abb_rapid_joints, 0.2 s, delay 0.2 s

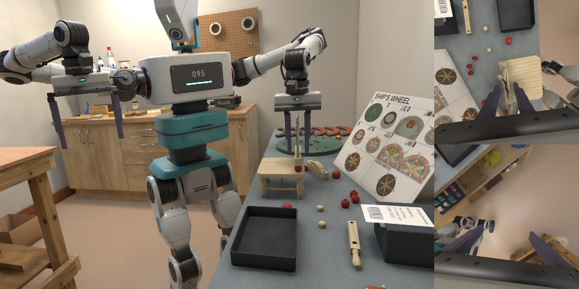R joints 27 106 -6 127 -65 98 -146, 284 -389 246, 0 0 -100, 0 -100 0, 128. L joints 111 34 -112 98 -74 78 15, 469 155 140, 0 0 -100, -70 -71 0, 39. Torso joints 365. Base. Camera 1086 -444 392, -86 45 -25, 48 87 -9
T_ROB_R: MoveAbsJ [27.3,106.1,-5.9,127.0,-65.0,98.3,-145.9], vmax, fine, tool0;
T_ROB_R: g_MoveTo 128.0;
T_ROB_L: MoveAbsJ [110.8,33.9,-112.3,98.4,-74.2,77.8,15.0], vmax, fine, tool0;
T_ROB_L: g_MoveTo 38.9;
Set_torso [364.5];
Set_base [0.0,0.0,0.0];

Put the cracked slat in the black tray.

T_ROB_R: MoveAbsJ [27.2,106.1,-5.9,127.0,-65.0,98.3,-145.9], vmax, fine, tool0;
T_ROB_L: MoveAbsJ [109.0,34.0,-113.0,98.9,-76.1,75.9,15.5], vmax, fine, tool0;
Set_base [-0.2,0.0,0.0];
